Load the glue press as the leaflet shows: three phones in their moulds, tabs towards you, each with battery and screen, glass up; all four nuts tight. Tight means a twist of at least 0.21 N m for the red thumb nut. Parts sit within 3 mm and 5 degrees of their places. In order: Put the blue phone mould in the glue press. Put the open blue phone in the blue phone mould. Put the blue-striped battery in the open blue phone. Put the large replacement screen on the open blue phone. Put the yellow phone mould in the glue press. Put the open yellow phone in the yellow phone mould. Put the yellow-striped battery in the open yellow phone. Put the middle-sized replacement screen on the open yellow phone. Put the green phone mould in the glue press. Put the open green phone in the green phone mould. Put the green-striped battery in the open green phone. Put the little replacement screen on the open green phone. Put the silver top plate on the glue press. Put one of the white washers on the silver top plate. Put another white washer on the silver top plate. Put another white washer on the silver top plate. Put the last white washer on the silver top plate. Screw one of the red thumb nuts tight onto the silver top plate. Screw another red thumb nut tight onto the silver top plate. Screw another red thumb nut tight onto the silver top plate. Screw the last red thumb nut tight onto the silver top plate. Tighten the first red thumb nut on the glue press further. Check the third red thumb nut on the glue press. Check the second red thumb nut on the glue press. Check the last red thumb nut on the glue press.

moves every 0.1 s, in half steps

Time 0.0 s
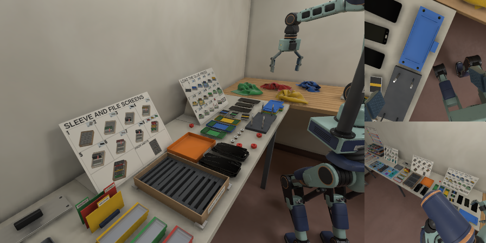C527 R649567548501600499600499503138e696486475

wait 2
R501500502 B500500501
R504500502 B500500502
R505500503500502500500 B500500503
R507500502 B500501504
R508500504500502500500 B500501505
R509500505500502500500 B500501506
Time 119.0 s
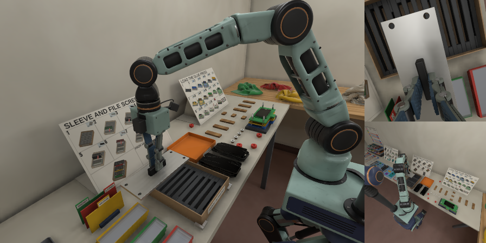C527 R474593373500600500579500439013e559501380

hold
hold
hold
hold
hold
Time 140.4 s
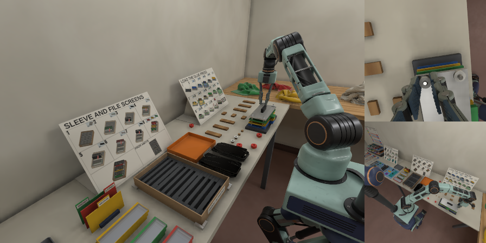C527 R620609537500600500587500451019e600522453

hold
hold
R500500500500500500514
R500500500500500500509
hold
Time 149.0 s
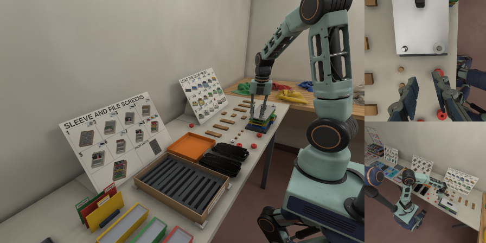C527 R587606478500600501593500463028e595490405

R389500437500492500500
R388508435497492500500
R392520437498494501500
R409546449498494501500
R433564461
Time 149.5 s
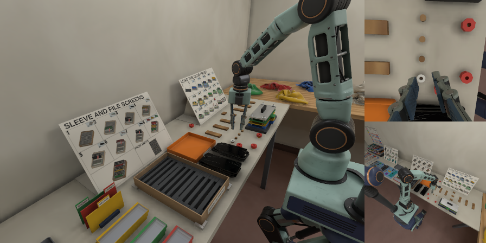C527 R559613463501600500595499469028e591489399

R464560480498498501500
R489544493
R499524498
hold
hold
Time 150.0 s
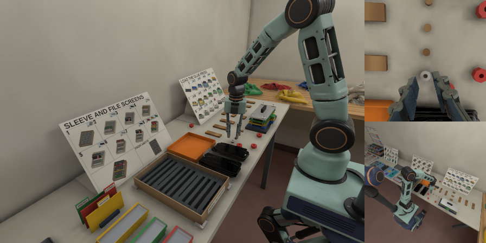C527 R556621461501600500595499469028e585492403

hold
hold
hold
R501518502
R503536500
R502538499e476510514
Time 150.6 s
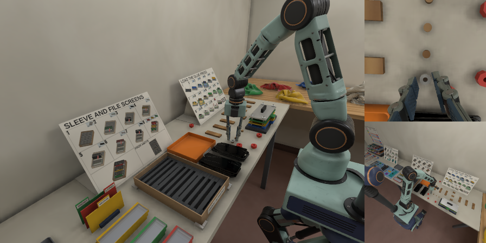C527 R556625461500600500595500469028e583493405

R502526499e482508509
R500514500e491504505
hold
hold
R500498500501500502488
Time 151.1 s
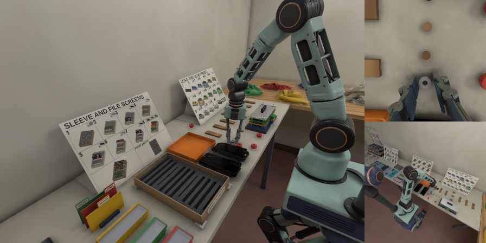C527 R556629461500600500595500469028e580494407

hold
R500500500500500500500
hold
hold
R500500500500500500496
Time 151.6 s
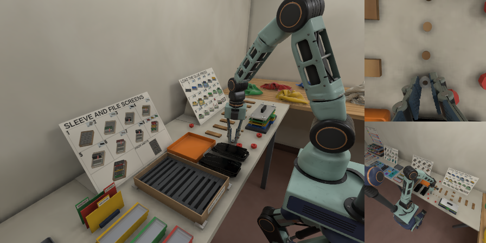C527 R556629461500600500595500469018e580494406

hold
hold
R500484500
R500464500
R500438500
R501418502
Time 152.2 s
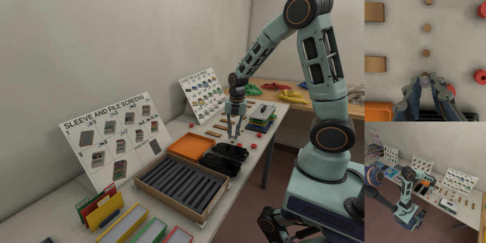C527 R556621461500600501595501469018e585492402

R507400505
R515396516
R542422543
R567454572
R580482589
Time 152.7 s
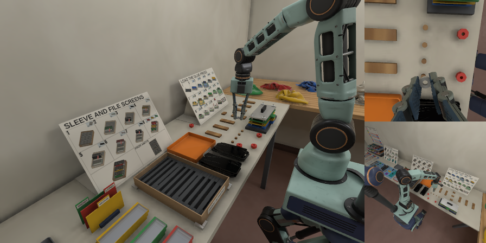C527 R565599470499600500595501469018e595488398

R585494591
R582500588
R578502583
R566506571
R549510553
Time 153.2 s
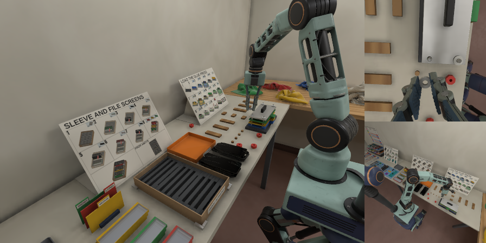C527 R586599493499600499595500469018e590493413

R532512534
R519514521
R509508508
hold
hold
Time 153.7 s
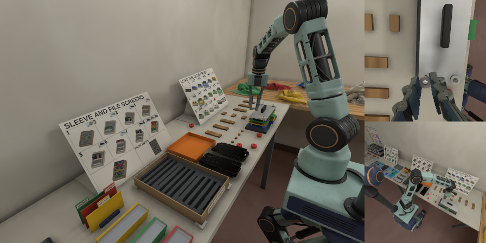C527 R591601498500600500595500469018e590495417

hold
R498514494
R496526488
R495526491
R498522497
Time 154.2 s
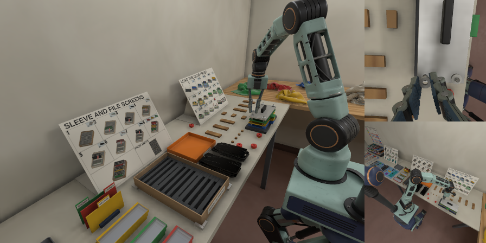C527 R591605496500600500595500469018e589496418

R500518500
R500512500
R500512500
R500512500
R500508500
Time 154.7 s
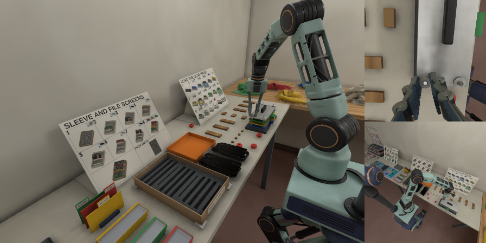C527 R591609496500600500595500469018e589497419

hold
hold
R500500500500500500515
R500500500500500500510
hold
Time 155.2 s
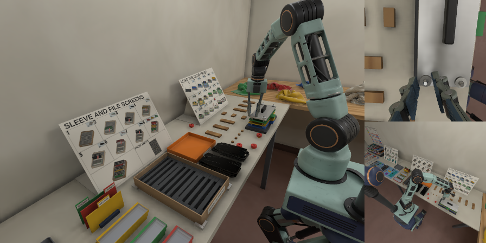C527 R591609496500600500595500469029e589497419

hold
hold
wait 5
R500482500500498500500
R500460497500492500500
R504446482500470500500
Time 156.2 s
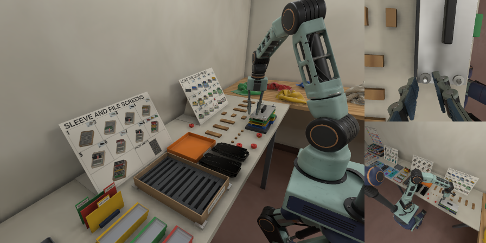C527 R591605496500600500596500472028e590495417

R506450459500446500508
R509470424502426499500
R513500400502416499500
R512538412499412498500
R507570438499414498500
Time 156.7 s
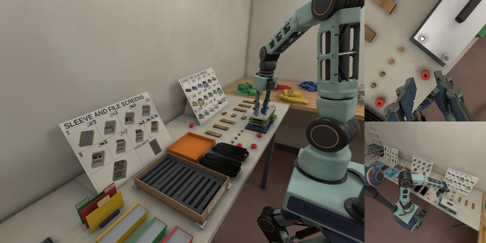C527 R593602476500600501592500540036e601488400

R502584468499424498500
R503578485499438498500
R502560496499456498500
R500538500500474500500
R499518498500488500500
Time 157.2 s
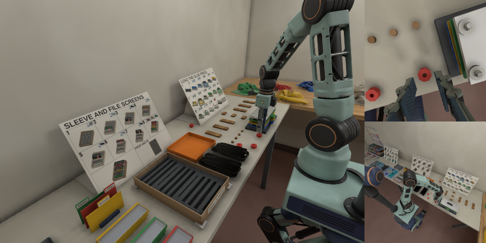C527 R594620472500600500560500580036e598490407

hold
R500500500
hold
R500504500
R500518500
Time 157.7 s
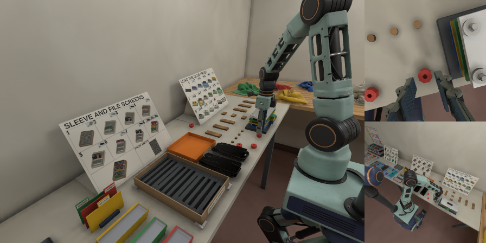C527 R594622471500600500559500581036e597490408

R498532501
R500534503
R501524502
R502512499
hold
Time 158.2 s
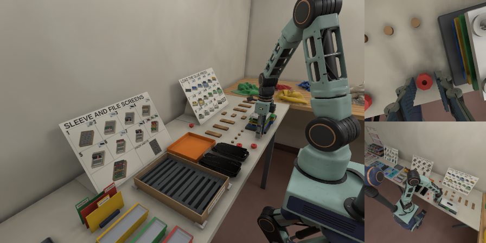C527 R594628472500600500559500581036e595492413

hold
R500500500500500500484
hold
hold
hold
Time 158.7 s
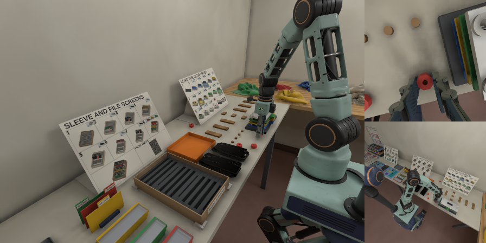C527 R594628472500600500559500581025e595492413

hold
R499500498500500500493
R499500498500500500504
R500500500
hold
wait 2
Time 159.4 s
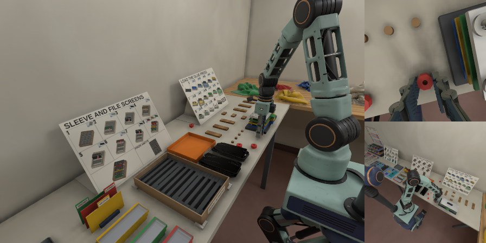C527 R594628471500600500559500581025e595492413

R500484500
R500464500
R500440500
R498418501498494501500
R498402501498466501500
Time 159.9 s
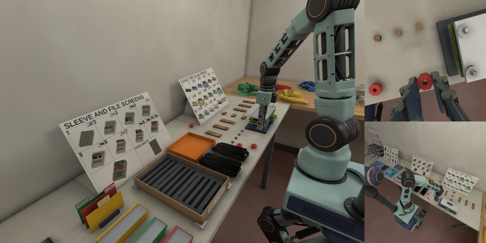C527 R593613472500600500555500583025e600489404

R500394500499436498500
R503392500499418498500
R502396503499412498500
R508406514499410498500
R517420528499408498500
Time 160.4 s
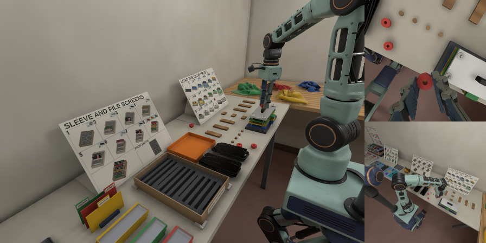C527 R595585474500600500479500598025e607486391

R529458546500410500500
R535500557500412500500
R530540548500412500500
R518564529502420499500
R508566514503436498500
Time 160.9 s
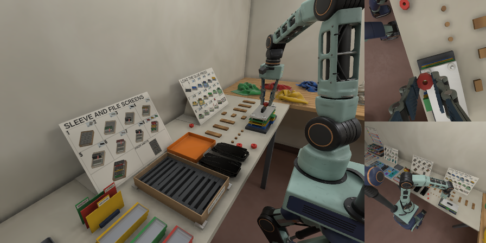C527 R602591484500600499416500554025e603488402

R504554505502452499500
R501540502500466500500
R500526500501480502500
R502512499503490500500
hold
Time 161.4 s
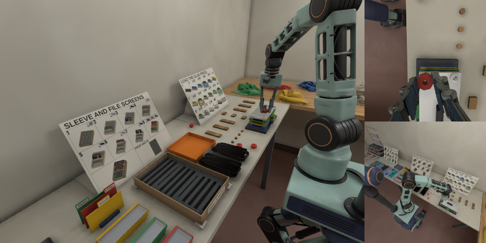C527 R602599485500600500406500533025e603489406

hold
hold
R501512512
R506524521
R505526516
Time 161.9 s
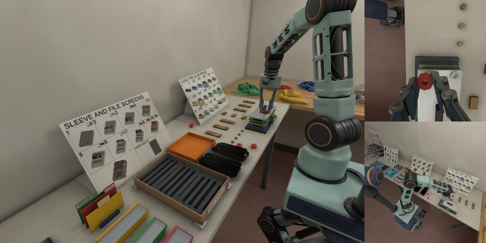C527 R603602487500600500406500534025e602490409

R503518508500500500500
R500514500
R499510498
R498508497
R499506498
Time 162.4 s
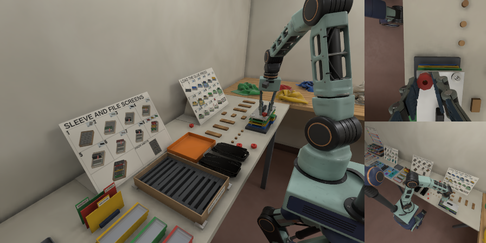C527 R603605487500600500406500533025e601491411

R500506500
R500506500
R500504500
R500504500
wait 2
R501504502500546500500
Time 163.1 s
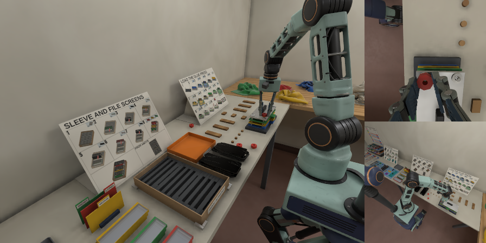C527 R603606487500600500406500533025e601491412

R501504502500594500500
R501504502500610500500e480504503
R501504502498612501500
R501504502498612501500
R503504500500612500500
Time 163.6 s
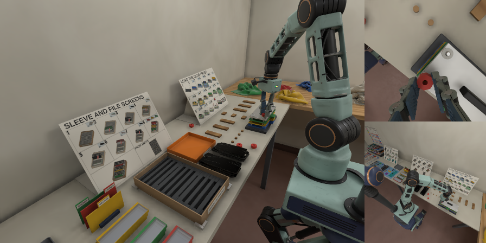C527 R603606487500600499475500597025e597492412

R503504500500612500500
R501504502500614500500
R501504502500612500500
R500504500500612500500e474504500
R500504500500612500500
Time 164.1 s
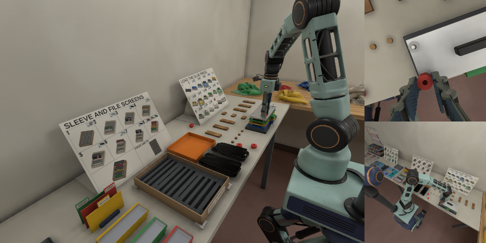C527 R603606487500600500572500570025e592492412

R500504500501614502500
R500504500501614502500
R500504500500614500500
R500504500498612501500e464512503
R500504500498612501500
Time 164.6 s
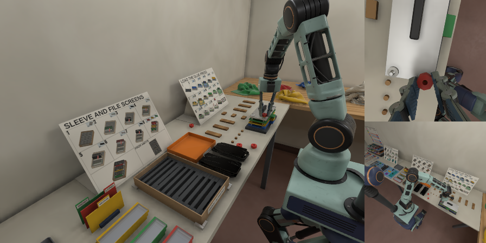C527 R603606487500600500596500472025e585494411

R500504500498612501500
R500504500500612500500
R500504500500614500500e451520506
R500504500500612500500
R501504502500612500500
